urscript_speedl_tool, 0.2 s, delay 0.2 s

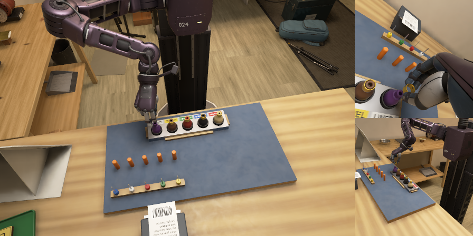R -113 593 440, 0 100 -3, -18 -3 -98, 10, tips 13 27 104, 21 50 106, 6 50 105, -8 36 47, -18 35 43. Base. Camera 719, -5 81 59, 100 6 0

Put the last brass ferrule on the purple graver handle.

speedl(in_tool([0.001, 0.002, 0.048, 0.00, 0.00, 0.00]), a=5)
rq_move(255)
set_thumb([0.000, 0.000, 0.000])
set_index([0.000, 0.000, 0.000])
set_middle([0.000, 0.000, 0.000])
set_ring([0.000, 0.000, 0.000])
set_little([0.000, 0.000, 0.000])
set_base([0.000, 0.000, 0.00])
